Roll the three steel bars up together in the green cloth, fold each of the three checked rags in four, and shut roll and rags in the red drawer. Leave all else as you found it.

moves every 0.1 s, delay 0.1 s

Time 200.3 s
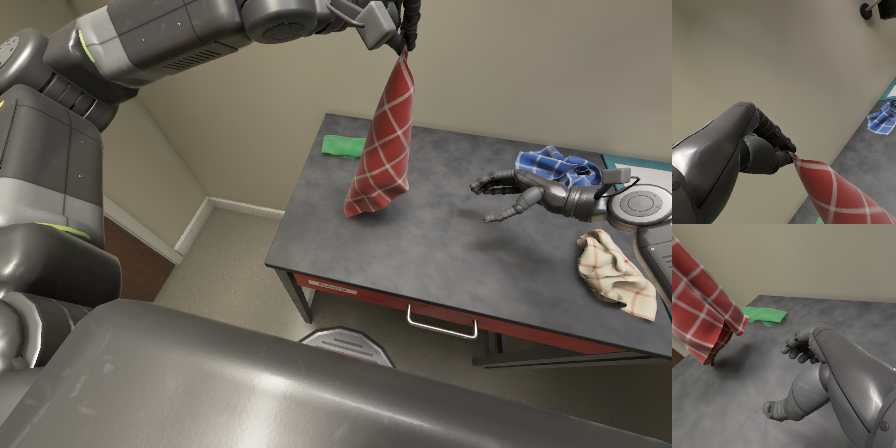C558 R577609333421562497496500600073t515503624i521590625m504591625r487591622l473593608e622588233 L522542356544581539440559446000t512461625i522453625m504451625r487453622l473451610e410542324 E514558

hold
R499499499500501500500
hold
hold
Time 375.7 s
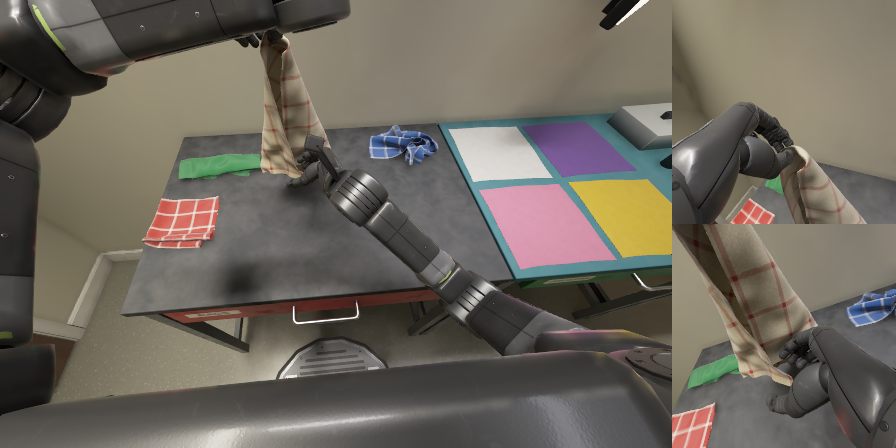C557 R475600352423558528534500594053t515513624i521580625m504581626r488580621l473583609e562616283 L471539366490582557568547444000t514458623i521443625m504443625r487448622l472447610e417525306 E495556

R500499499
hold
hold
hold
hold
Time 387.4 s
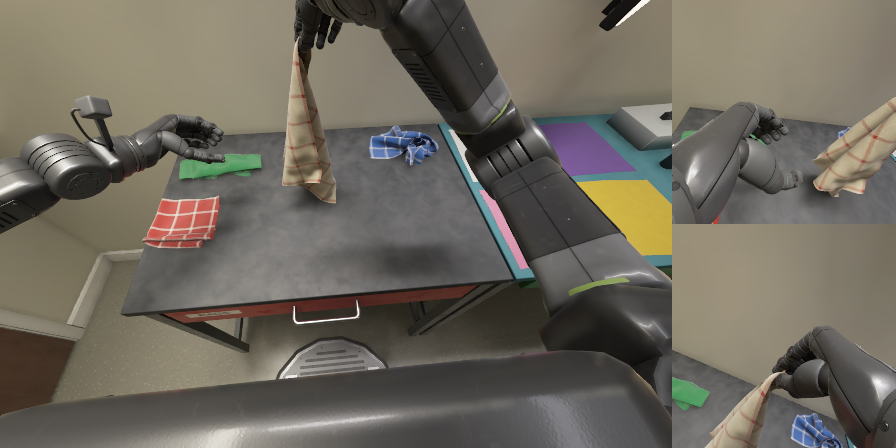C557 R484541365466586538492457590000t515541625i522552626m504547626r488547622l472549609e562563321 L436583354578557527527509404052t515487625i521420625m504420626r487419621l472417609e363553251 E495556

hold
hold
hold
hold
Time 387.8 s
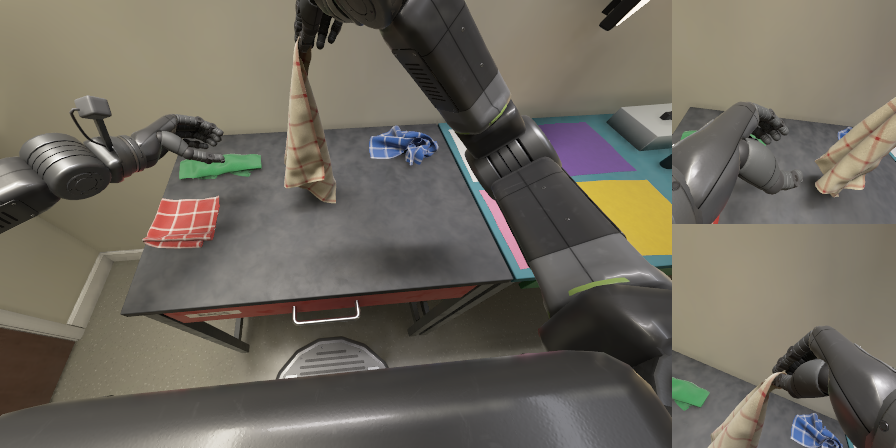C557 R484541365466586538492457590000t515541625i522552626m504547626r488547622l472549609e562563321 L436583353578557527527509404052t515487625i521420625m504420626r487419621l472417609e363553251 E495556

hold
hold
hold
hold
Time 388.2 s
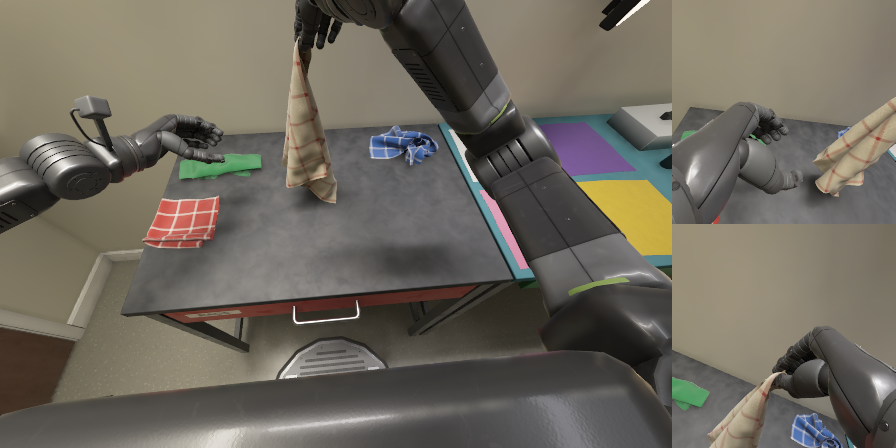C557 R484541365466586538492457590000t515541625i522552626m504547626r488547622l472549609e562563321 L436583353578557527527509404052t515487625i521420625m504420626r487419621l472417609e363553251 E495556

hold
hold
hold
hold
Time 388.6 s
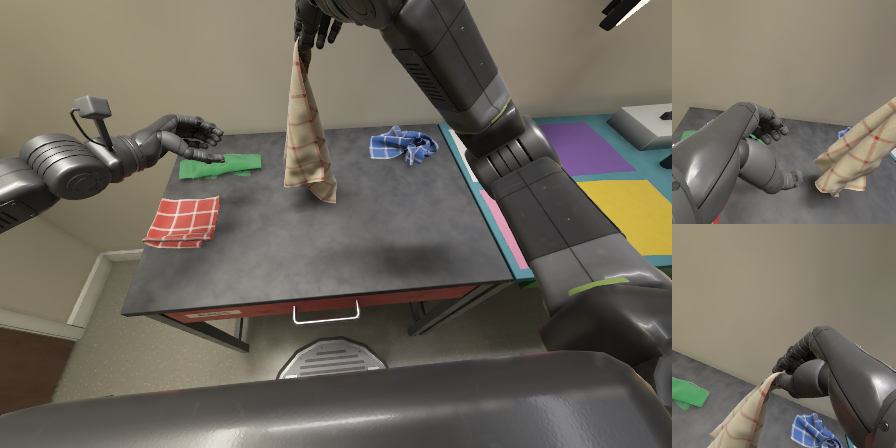C557 R484541365466586538492457590000t515541625i522552626m504547626r488547622l472549609e562563321 L436583353578557527527509404052t515487625i521420625m504420626r487419621l472417609e363553251 E495556

hold
hold
hold
hold
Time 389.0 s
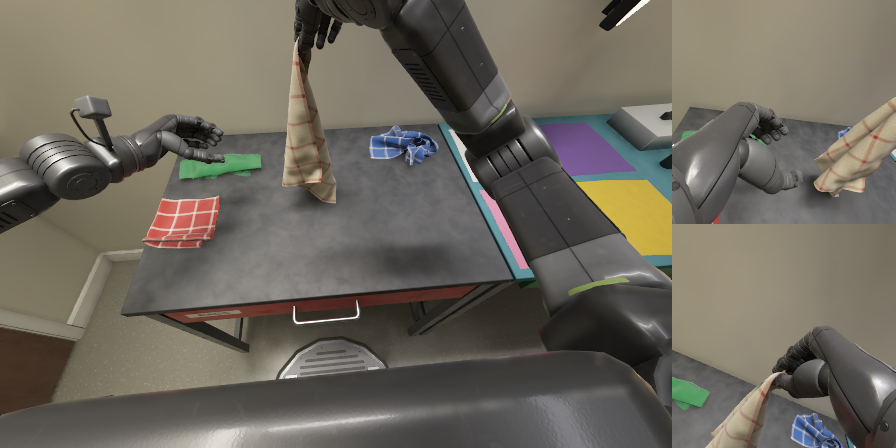C557 R484541365466586538492457590000t515541625i522552626m504547626r488547622l472549609e562563321 L436583353578557527527509404052t515487625i521420625m504420626r487419621l472417609e363553251 E495556

hold
hold
hold
hold
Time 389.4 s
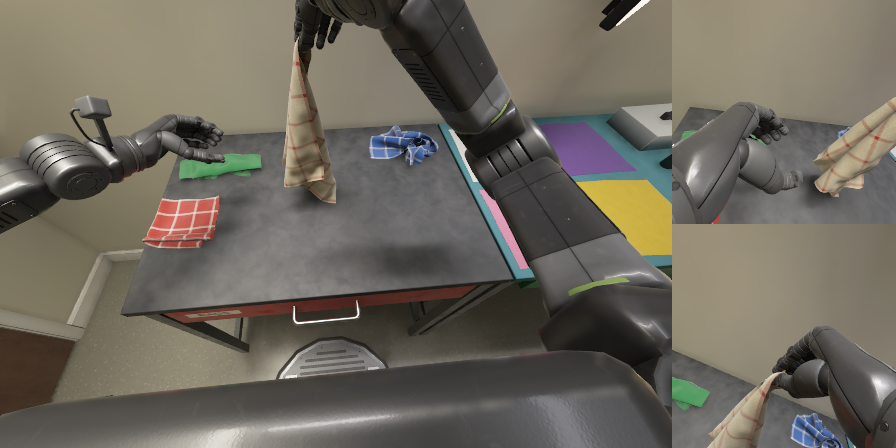C557 R484541365466586538492457590000t515541625i522552626m504547626r488547622l472549609e562563321 L436583353578557527527509404052t515487625i521420625m504420626r487419621l472417609e363553251 E495556

hold
hold
hold
hold
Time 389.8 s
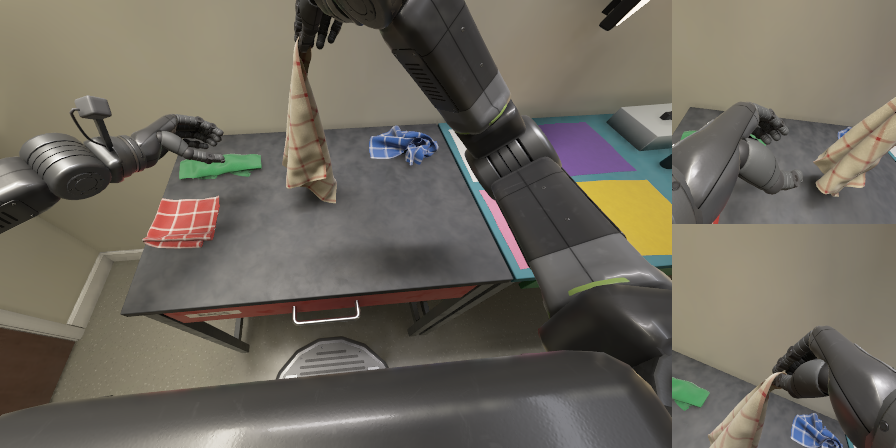C557 R484541365466586538492457590000t515541625i522552626m504547626r488547622l472549609e562563321 L436583353578557527527509404052t515487625i521420625m504420626r487419621l472417609e363553251 E495556

hold
hold
hold
hold
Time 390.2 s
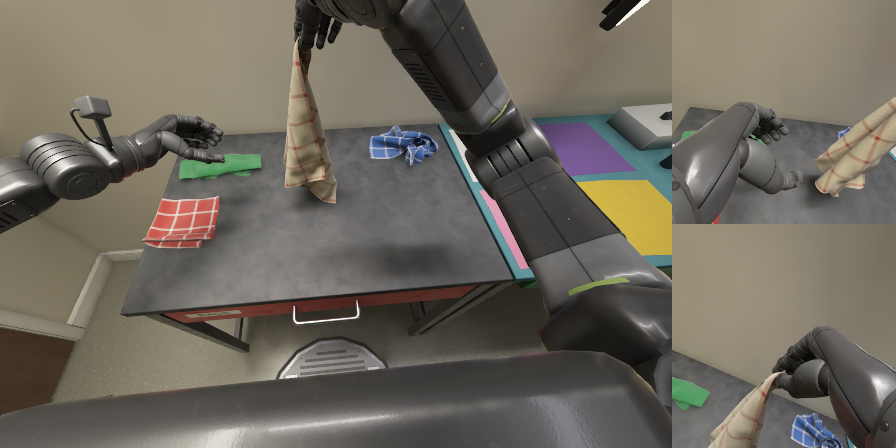C557 R484541365466586538492457590000t515541625i522552626m504547626r488547622l472549609e562563321 L436583353578557527527509404052t515487625i521420625m504420626r487419621l472417609e363553251 E495556

hold
hold
hold
hold
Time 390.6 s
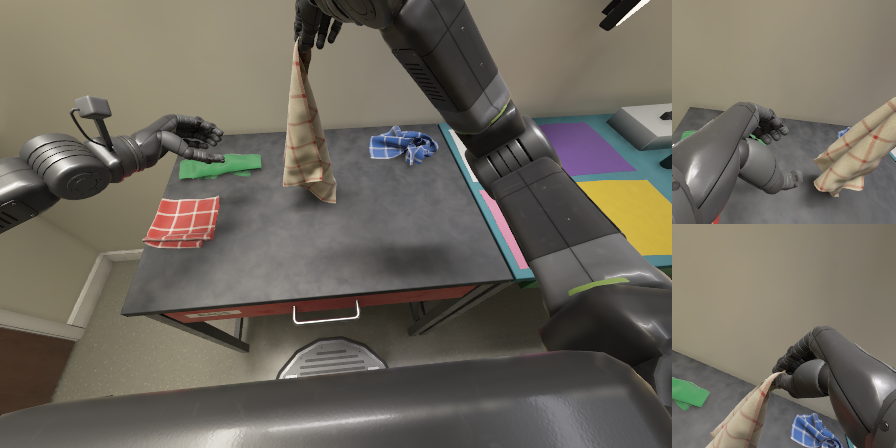C557 R484541365466586538492457590000t515541625i522552626m504547626r488547622l472549609e562563321 L436583353578557527527509404052t515487625i521420625m504420626r487419621l472417609e363553251 E495556

hold
hold
hold
hold
hold
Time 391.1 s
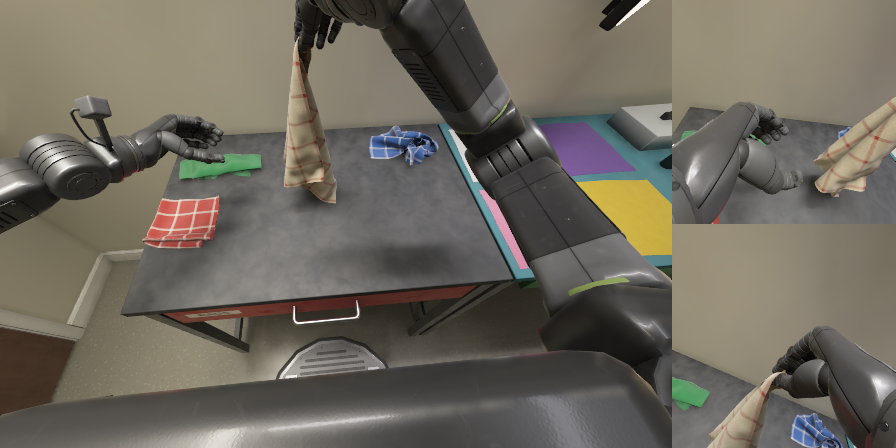C557 R484541365466586538492457590000t515541625i522552626m504547626r488547622l472549609e562563321 L436583353578557527527509404052t515487625i521420625m504420626r487419621l472417609e363553251 E495556

hold
hold
hold
hold
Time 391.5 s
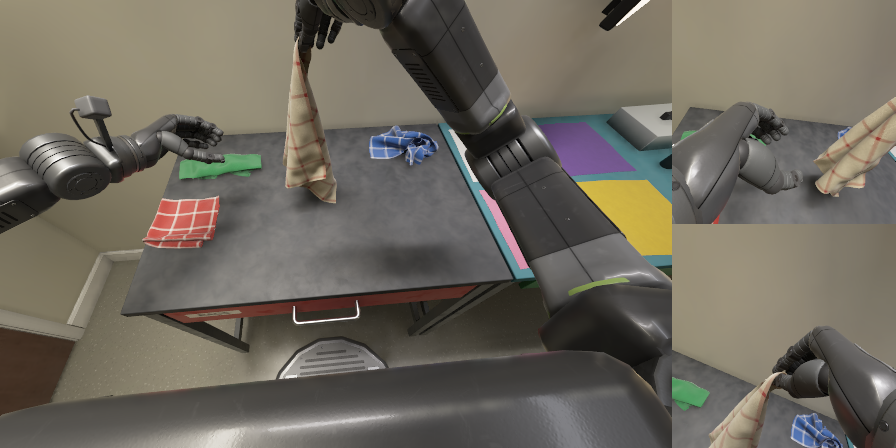C557 R484541365466586538492457590000t515541625i522552626m504547626r488547622l472549609e562563321 L436583353578557527527509404052t515487625i521420625m504420626r487419621l472417609e363553251 E495556

hold
hold
R502497500500503501500 L503500498500499500500
R502494501499506502500 L505501497499496500500
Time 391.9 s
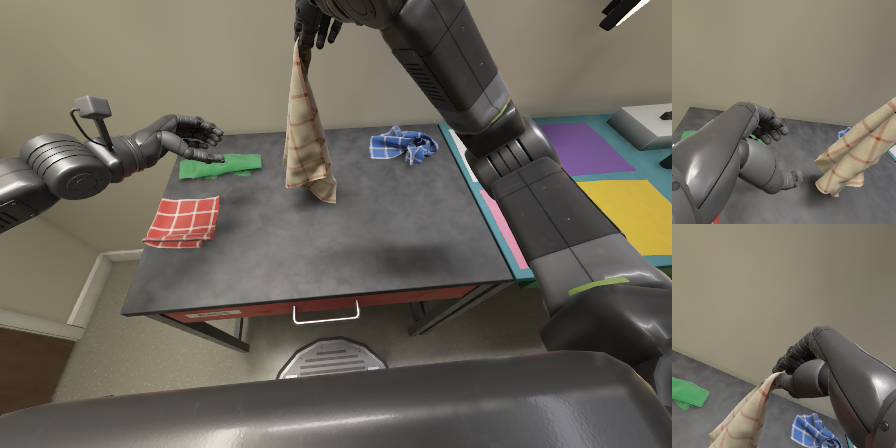C557 R484541365466586538492457590000t515541625i522552626m504547626r488547622l472549609e562563321 L436583353578557527527509404052t515487625i521420625m504420626r487419621l472417609e363553251 E495556

R503490503499511503500e491488503 L509503495499494499500
R503489504499514503500e493481504 L510502495499491498500
R503488505499515503500e495475504 L511503495499490498500
R503489505498515503500e496473503 L510501496500490498500
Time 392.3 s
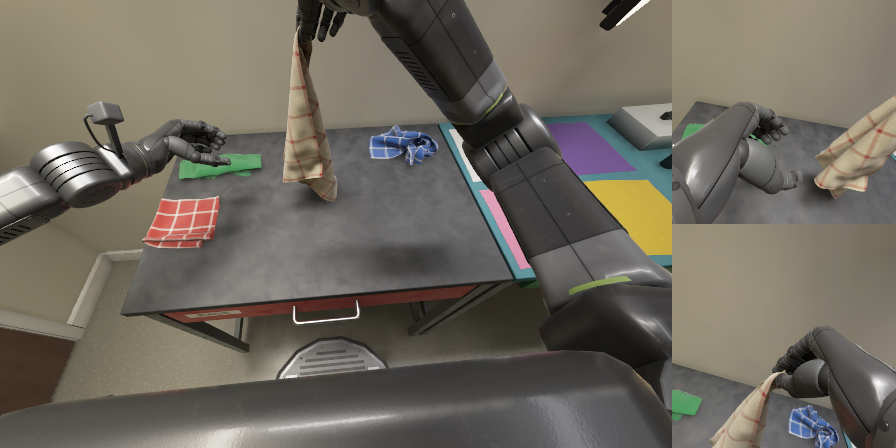C557 R485537367469586541507459591000t515541625i522552626m504547626r488547622l472549609e560559322 L439584352576556533536507407052t515487625i521420625m504420626r487419621l472417609e363556251 E495556

R504490505498515504500e495472502 L510501496500490498500
R504493505499516504500e496474502 L510502496500490498500
R504495506499516503500e495476501 L511503496499490499500e503510508
R503497506500516503500e493478500 L511502496499490499500e504509510
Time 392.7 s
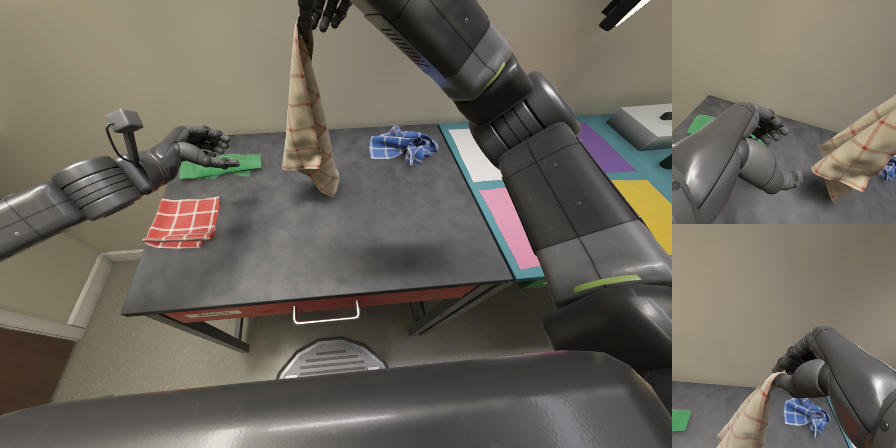C557 R486534369474585545526461588000t515541625i522552626m504547625r488547622l472549609e558548323 L442585352572554543548506412052t515487625i521420625m504420626r487419621l472417609e364559253 E495556

R503497506500515504500e493478499 L510500496500491499500e505506510
R503500506501516504500e494480499 L510503496500491498500
R503499506501516504500e490481499 L510503496500491499500
R502498506501516503500e489480498 L510502496500491499500
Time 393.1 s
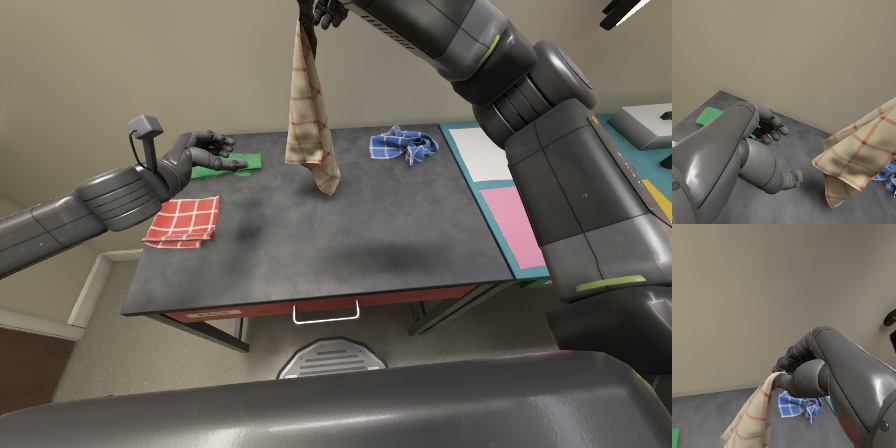C557 R487534373479584550546463581000t515541625i522552626m504547625r488547622l472549609e556541323 L445586351567553551558504419052t515487625i521420625m504420626r487419621l472417609e366563256 E495556

R503499506500515503500e488482498 L510502496500491499500
R503498506501515504500e488479497 L510501497500491498500
R503500506501515504500e487483497 L510503497500491499500
R503499507501516504500e485482496 L510502497500491499500
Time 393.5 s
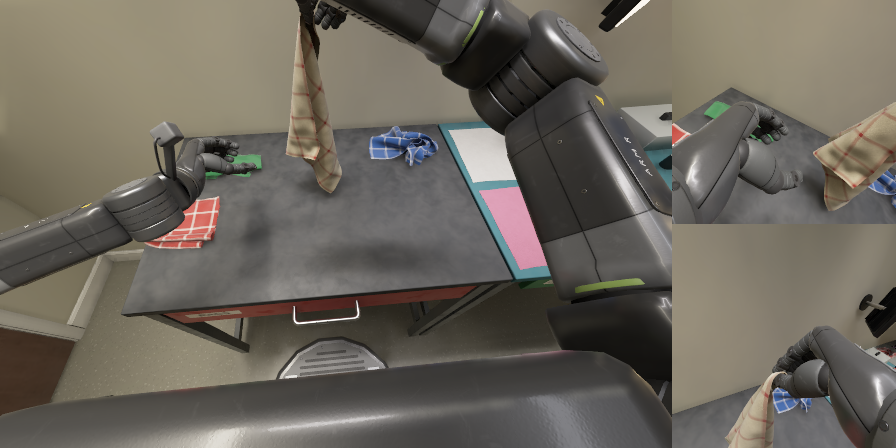C557 R488535376486583554563465570000t515541625i522552626m504547625r488547622l472549609e552534322 L448588350562552559567503426052t515487625i521420625m504420626r487419621l472417609e369568261 E495556

R503499507501516504500e482484496 L510501497500491499500
R503499507501516504500e484480494 L510502496500491499500
R502499507501515503500e483479493 L510502496500491499500
R503498507500515503500e481479492 L510502497500491499500
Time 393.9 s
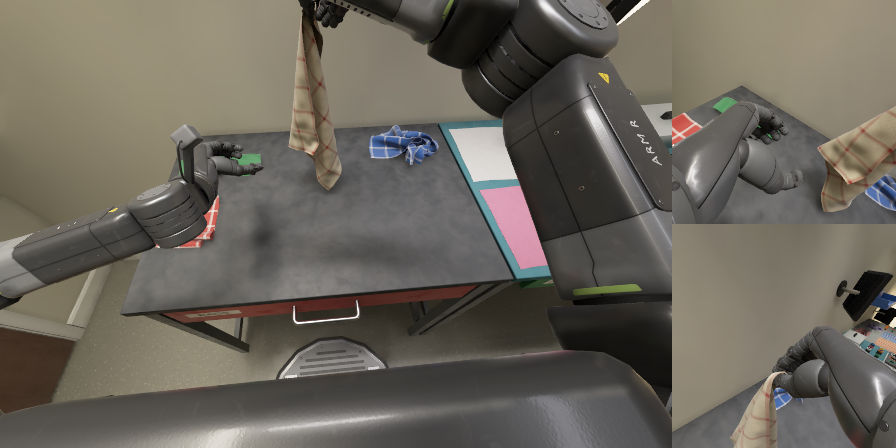C557 R488534379494582557577468555000t515541625i522552626m504547625r488547622l472549609e546527320 L451589349555551566576502435052t515487625i521420625m504420626r487419621l472417609e373573267 E495556

R502499507500515504500e479483492 L510502497500491499500
R503500508501516504500e479486491 L509503497500491499500
R502499507501515504500e479489491 L508502498500491499500
R502498506501513503500e479492492 L508501498500492499500
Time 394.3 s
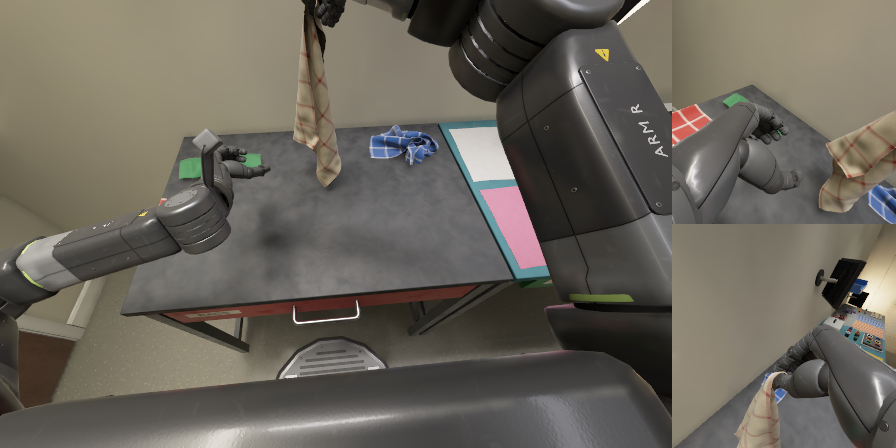C557 R489535382502581558588471538000t515541625i522552626m504547625r488547622l472549609e539520317 L454590349548551572583501444052t515487625i521420625m504420626r487419621l472417609e379578273 E495556

R502499504501510502500e482496494 L507501498500494499500
R502499503501507502500e486498496 L506500498500496499500
R502499501500504501500
R502498500500502501500 L502498499501499500500
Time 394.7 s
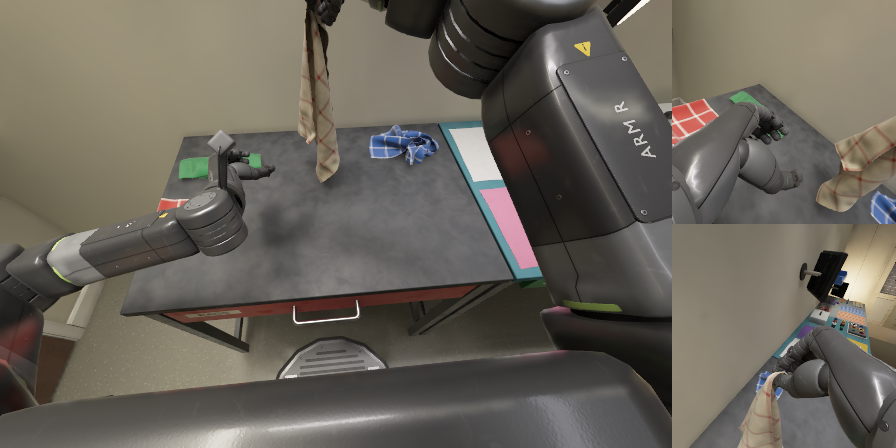C557 R489535384506581559593474526000t515541625i522552626m504547625r488547622l472549609e532518315 L456590348543550575587500450052t515487625i521420625m504420626r487419621l472417609e384581278 E495556

hold
hold
hold
hold
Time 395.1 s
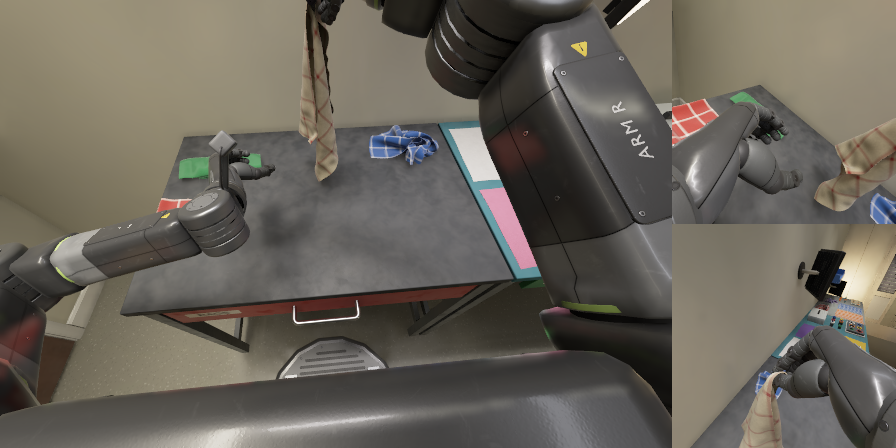C557 R490534384507581558593474525000t515541625i522552626m504547625r488547622l472549609e531518315 L455590348543549576587500451052t515487625i521420625m504420626r487419621l472417609e385581278 E495556

hold
R502500499
hold
hold
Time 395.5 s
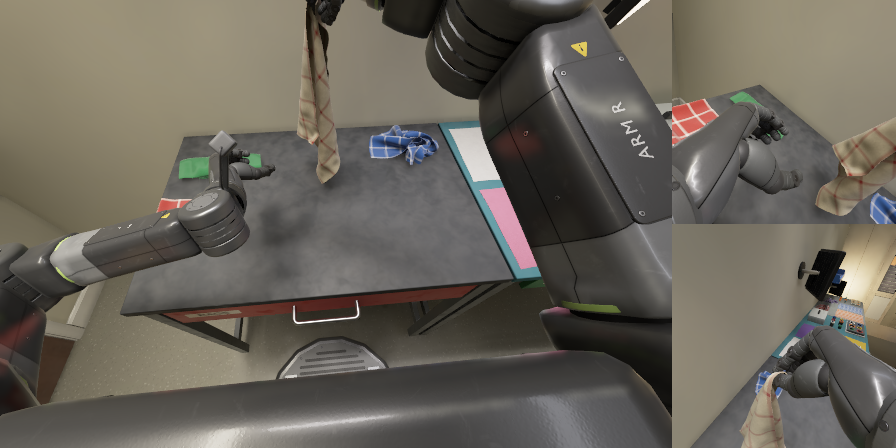C557 R490535384507581558593474525000t515541625i522552626m504547625r488547622l472549609e532518315 L456590348543549576587500451052t515487625i521420625m504420626r487419621l472417609e385581278 E495556

hold
hold
hold
hold
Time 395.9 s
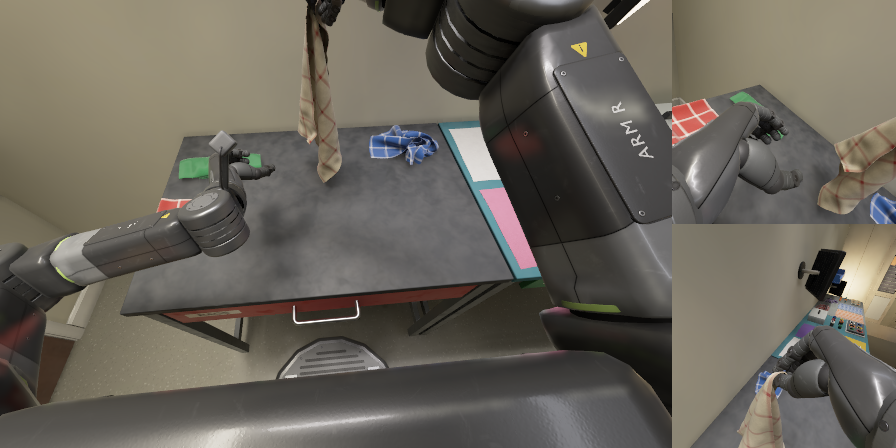C557 R490535384507581558593474525000t515541625i522552626m504547625r488547622l472549609e532518315 L455590348543549576587500451052t515487625i521420625m504420626r487419621l472417609e385581278 E495556

hold
hold
hold
hold
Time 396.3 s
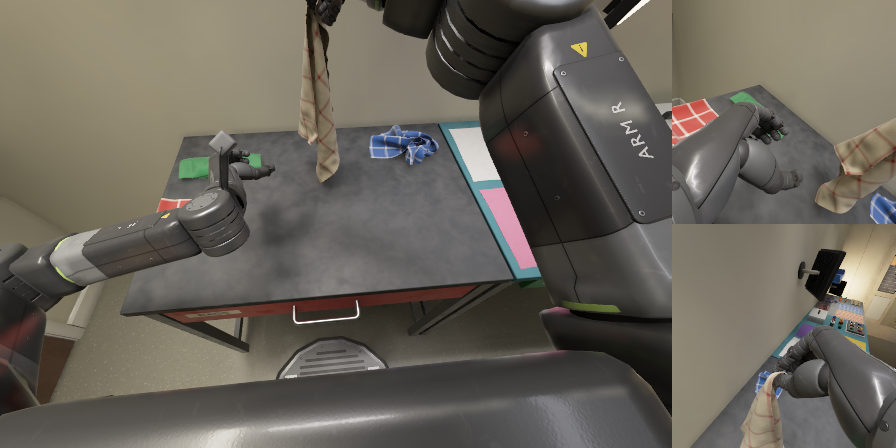C557 R490535384507581558593474525000t515541625i522552626m504547625r488547622l472549609e532518315 L455590348543549576587500451052t515487625i521420625m504420626r487419621l472417609e385581278 E495556

hold
hold
hold
hold
hold
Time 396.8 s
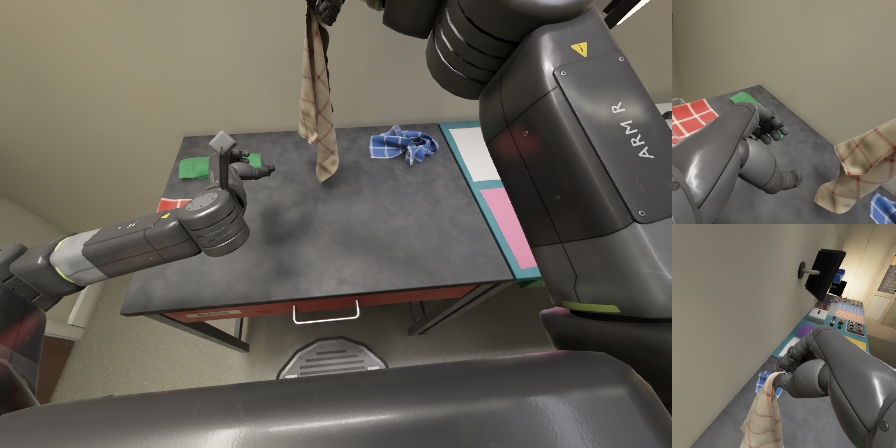C557 R490535384507581558593474525000t515541625i522552626m504547625r488547622l472549609e532518315 L455590348543549576587500451052t515487625i521420625m504420626r487419621l472417609e385581278 E495556

hold
hold
hold
hold
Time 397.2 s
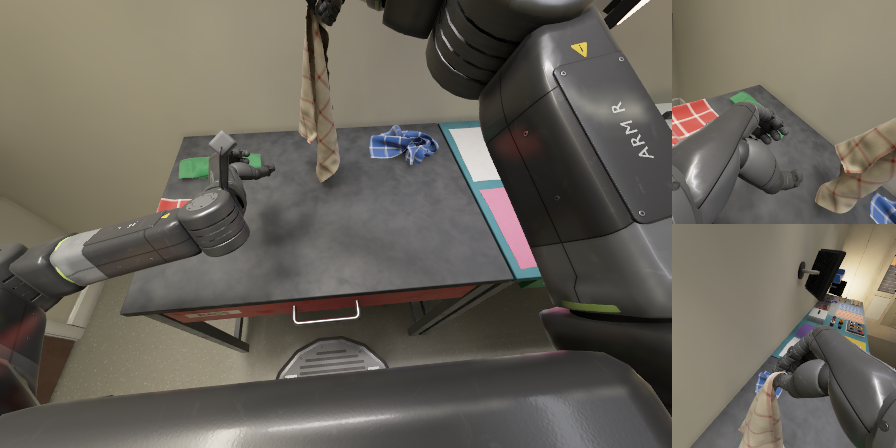C557 R490535384507581558593474525000t515541625i522552626m504547625r488547622l472549609e532518315 L455590348543549576587500451052t515487625i521420625m504420626r487419621l472417609e385581278 E495556

hold
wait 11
L506501502500498500500t500496500i500503500m500503500r500503500l501503500
L511503507501496500500t500493500i500505500m500506500r500505500l501505500
L518506512502493499500i500505500l500505500e528519515
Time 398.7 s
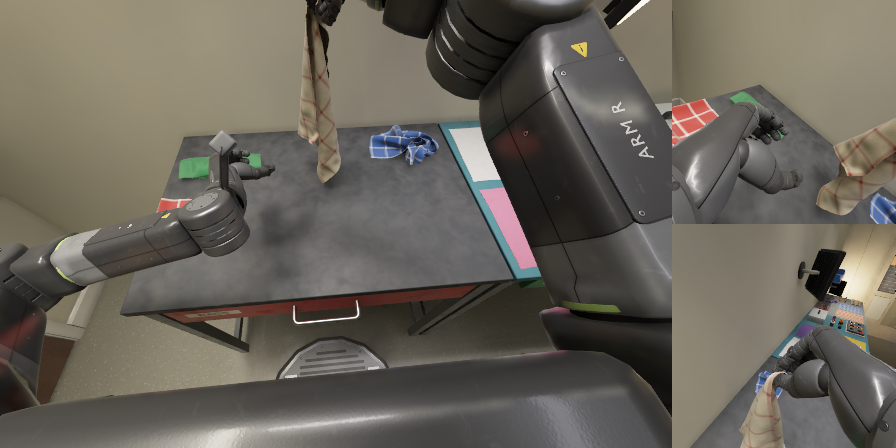C557 R490535384507581558593474525000t515541625i522552626m504547625r488547622l472549609e532518315 L456590349542549576587500451051t515487625i521420625m504420626r487419621l472418609e385582279 E495556

L522508515503491499500t500495500i500505500m500506500r500505500l500505500e536527515
L525509516504490499500t500496500i500505500r500505500l500505500e542531513
L525509516504490499500i500502500m500501500e544530510
L524509516504490499500t500492498i500504499m500502499r500503500e545528507
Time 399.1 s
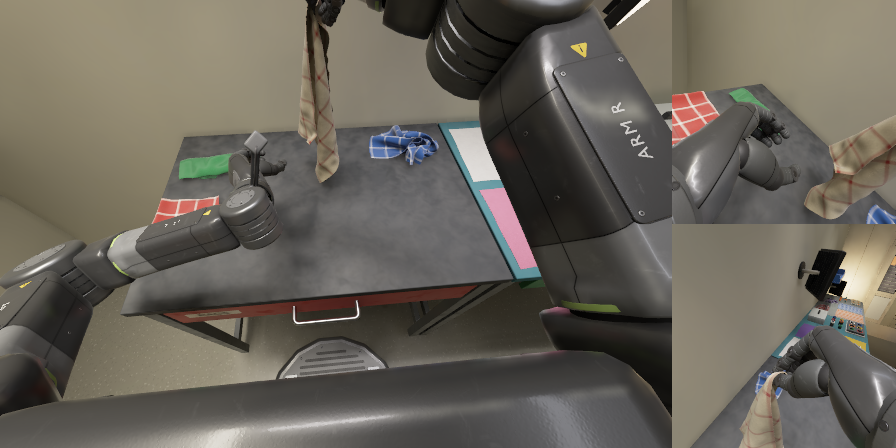C557 R490535384507581558593474525000t515541625i522552626m504547625r488547622l472549609e532518315 L463593354535546581592500460037t515480625i521427625m504428626r487426621l473425609e398590284 E495556

L524509516504490498500t500499500i500501500m500501500e546526505
L524509517504490499500t500496499i500503499m500503499e547524503
L524508517504490499500t500503500i500499500m500500501e546519503
L523508515503491499500t500502500m500499500e542513504
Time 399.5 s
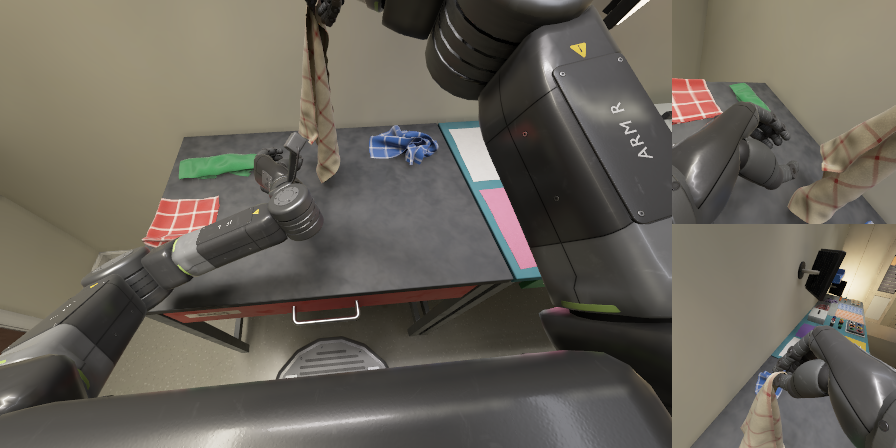C557 R490535384507581558593474525000t515541625i522552626m504547625r488547622l472549609e531518315 L471597361525542587596500472031t515476624i521430625m504429625r487429621l473427609e414600287 E495556

L521506513503492499500m500499500
L516505510503494499500
L512503507502495499500i500500501e522503501
L507502503e513504498
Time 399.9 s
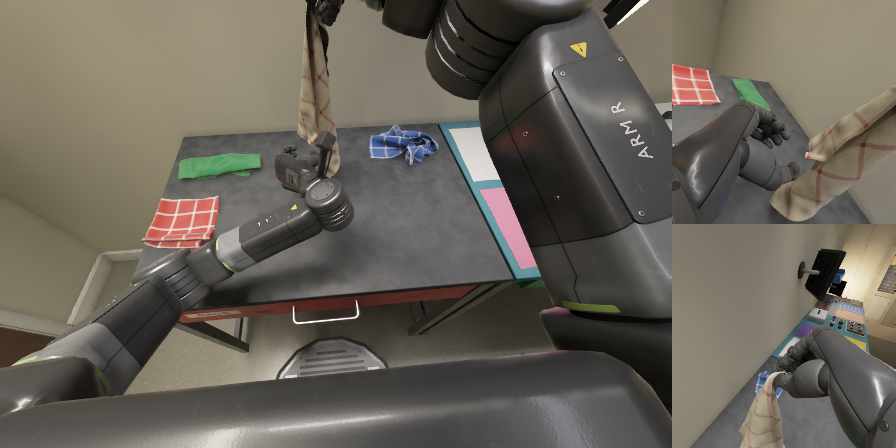C557 R490535384507581558593474525000t515541625i522552626m504547625r488547622l472549609e531518315 L478600367516538591599500483033t515477624i521429625m504429625r487429621l473427609e428604288 E495556

hold
hold
hold
hold
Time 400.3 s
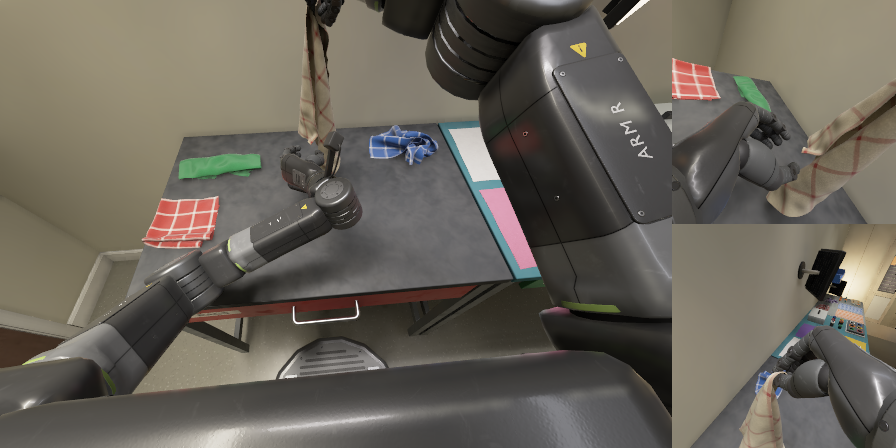C557 R490535384507581558593474525000t515541625i522552626m504547625r488547622l472549609e531518315 L480601368514538592599500485033t515478624i521429626m504429625r487429621l473427609e432605288 E495556

hold
L500498500
L499498500
L499499500
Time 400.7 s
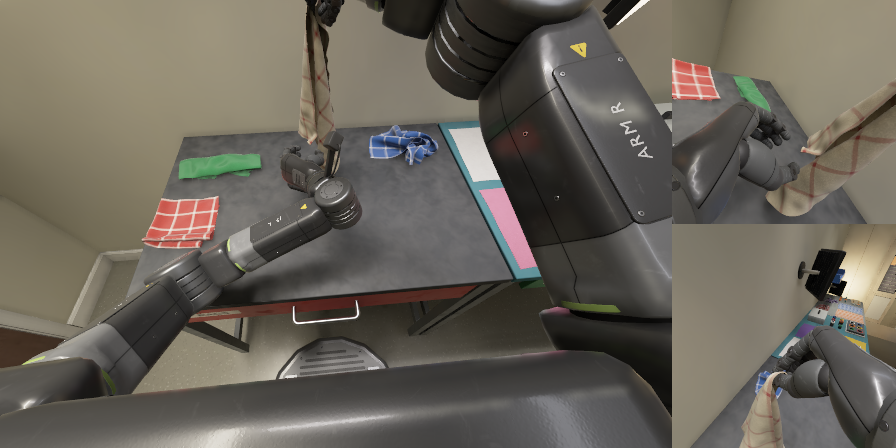C557 R490535384507581558593474525000t515541625i522552626m504547625r488547622l472549609e531518315 L479600368514538592599500485033t515478624i521429626m504429625r487429621l473427609e432605288 E495556

hold
hold
hold
hold
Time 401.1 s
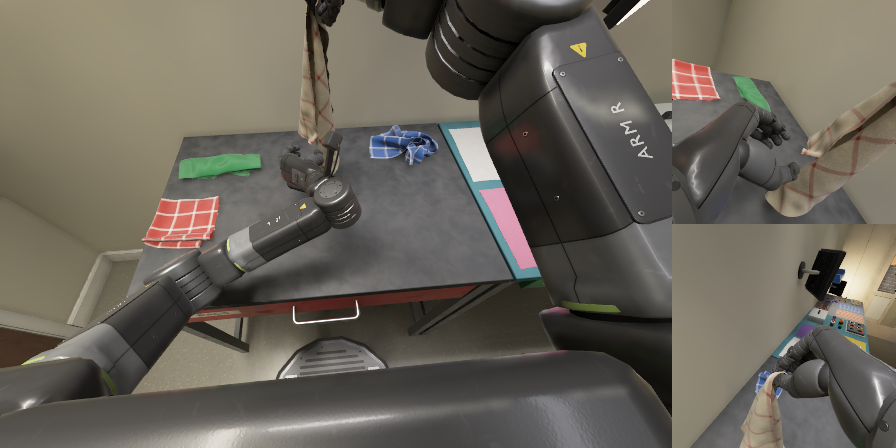C557 R490535384507581558593474525000t515541625i522552626m504547625r488547622l472549609e531518315 L479601368514538592599500485033t515478624i521429626m504429625r487429621l473427609e432605288 E495556

hold
hold
hold
hold
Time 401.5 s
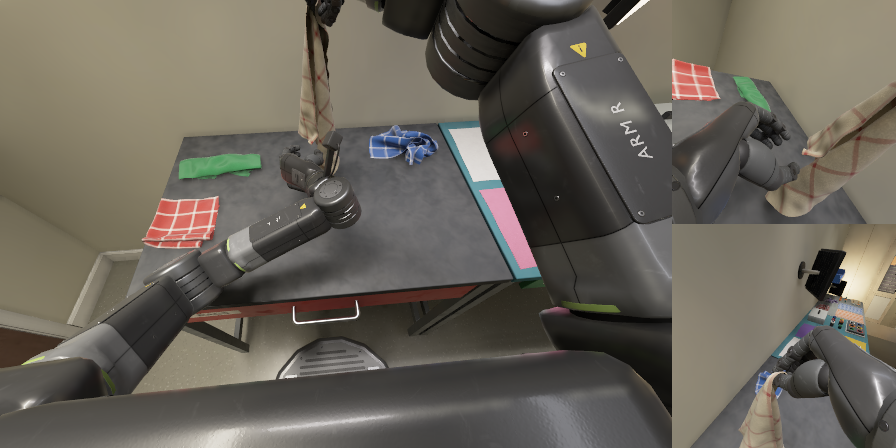C557 R490535384507581558593474525000t515541625i522552626m504547625r488547622l472549609e531518315 L479601368514538592599500485033t515478624i521429626m504429625r487429621l473427609e432605288 E495556

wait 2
L500498502
L499498506
L499497511
L499497514
L499497516
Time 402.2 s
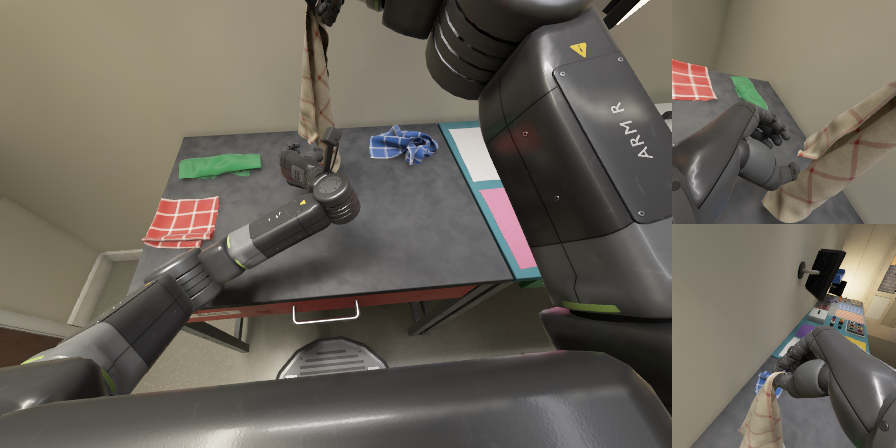C557 R490535384507581558593474525000t515541625i522552626m504547625r488547622l472549609e531518315 L479600371514537592599500485033t515478624i521429626m504429625r487429621l473427609e432604289 E495556

L499498516
L499497516
L499497515
L499497512e501493506
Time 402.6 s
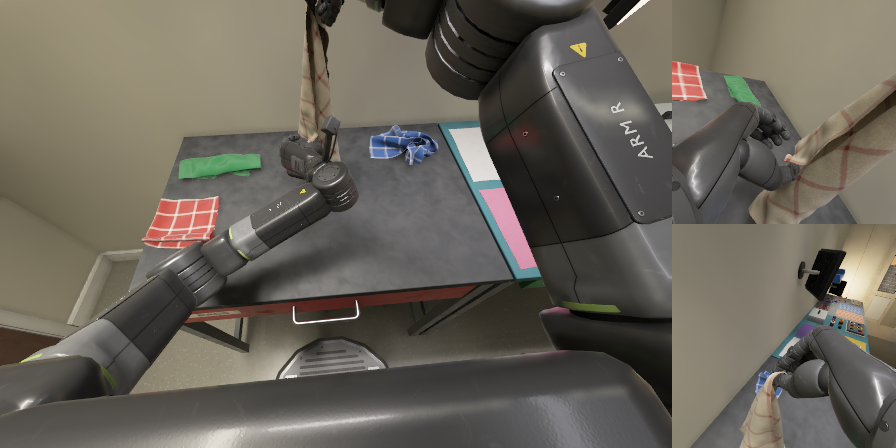C557 R490535384507581558593474525000t515541625i522552626m504547625r488547622l472549609e531518315 L478600378514538592599499485033t515478624i521429626m504429625r487429621l473427609e433602290 E495556

L499498508
hold
hold
hold
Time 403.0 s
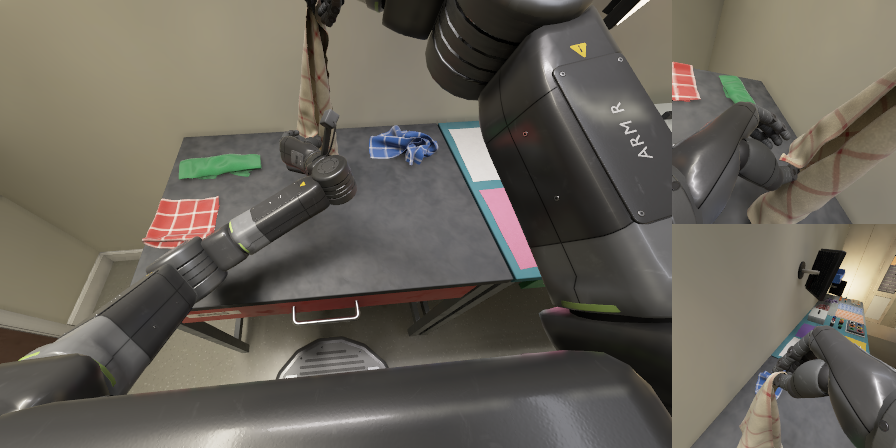C557 R490535384507581558593474525000t515541625i522552626m504547625r488547622l472549609e531518315 L478599381514538592599500485033t515478624i521429626m504429625r487429621l473427609e434600292 E495556

hold
hold
hold
hold
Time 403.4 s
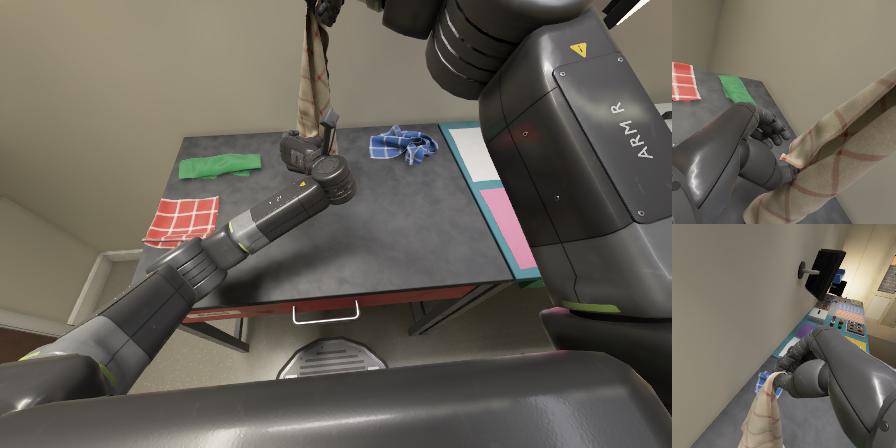C557 R490535384507581558593474525000t515541625i522552626m504547625r488547622l472549609e531518315 L478599381514538592599500485033t515478624i521429626m504429625r487429621l473427609e434600292 E495556

hold
hold
hold
hold
hold
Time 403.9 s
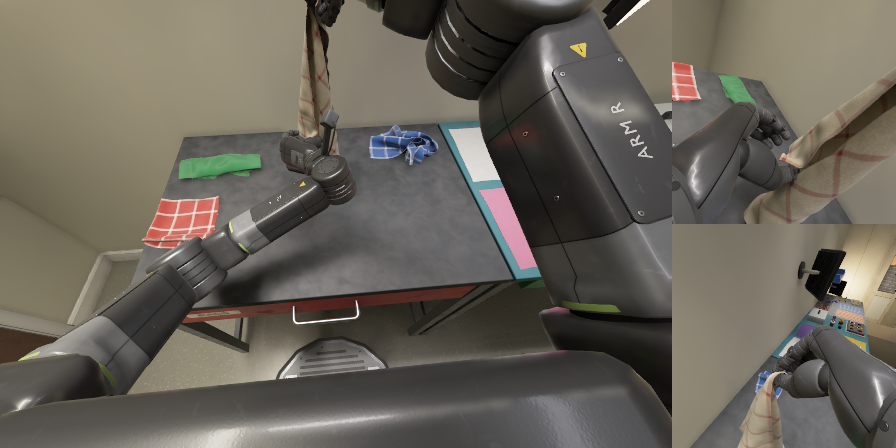C557 R490535384507581558593474525000t515541625i522552626m504547625r488547622l472549609e531518315 L478599381514538592599500485033t515478624i521429626m504429625r487429621l473427609e434600292 E495556

hold
Lt500497500i500503499m500503500r500503500l500503500
L501498499m500501500r500506500l500506500
L501497499t500493499i500505499m500501500r500506500l500506500
L502497499t500497500i500504500m500504500r500503500l500503500
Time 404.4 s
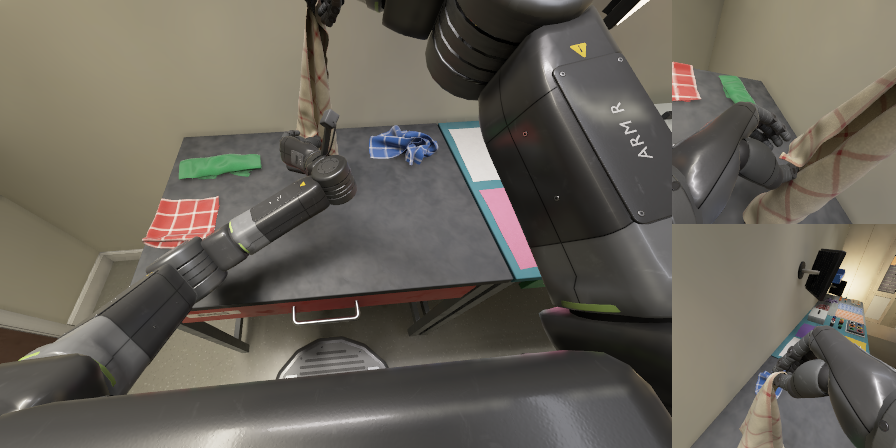C557 R490535384507581558593474525000t515541625i522552626m504547625r488547622l472549609e531518315 L478599381514538592599500485029t515475624i521432625m504431625r487433621l473431609e434600292 E495556

Lt500497500r500504500l500504500
L502498499i500503501m500505500
Lt500498500i500504500m500505500
Lt500497500i500504500m500505500r500505500l500505500
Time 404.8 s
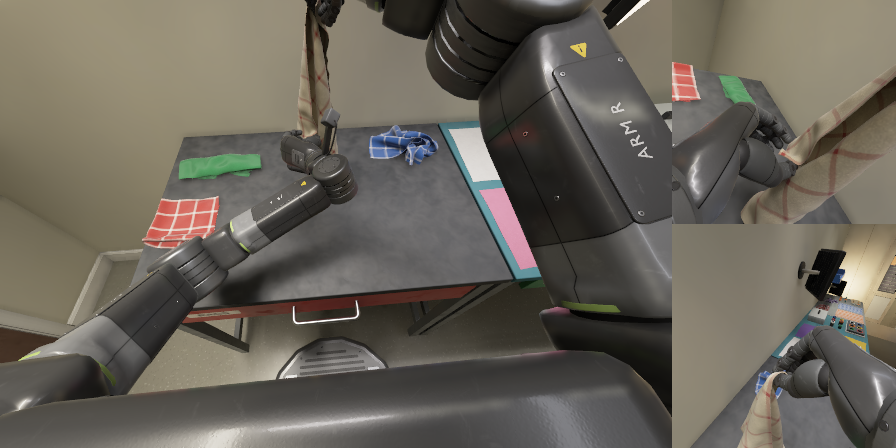C557 R490535384507581558593474525000t515541625i522552626m504547625r488547622l472549609e531518315 L478599381514538592599500485021t515472624i521436625m504435625r487437621l472435609e434600292 E495556

Li500505500m500505500l500505500
Lt500497500i500504500m500505500r500505500l500505500
Lt499497500i500505500m500505500r500505500l500505500
Lt499497501i500505500m500505500r500505500l500505500
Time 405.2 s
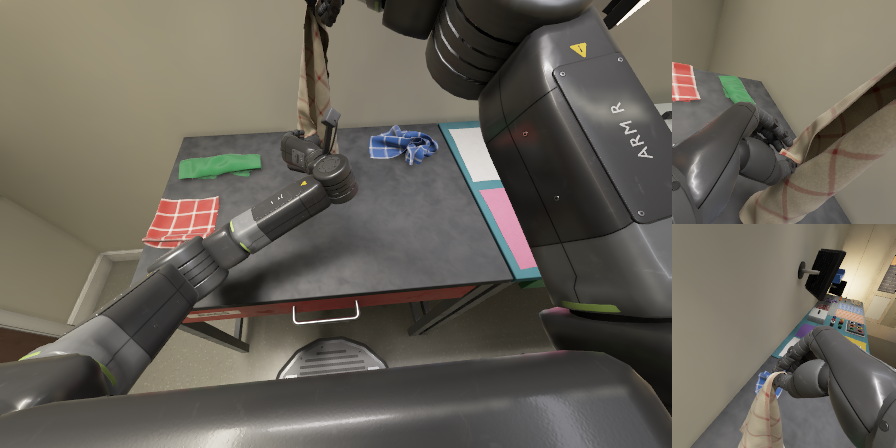C557 R490535384507581558593474525000t515541625i522552626m504547625r488547622l472549609e531518315 L478599381514538592599500485012t516469624i521441625m504442625r487442621l472441609e434600292 E495556

Lt500497500i500505500m500505500r500505500l500505500
Lt500496500i500505500m500505500r500505500l500506500
Lt500495500i500506500m500505500r500505500l500506500
Li500506499m500505500r500505500
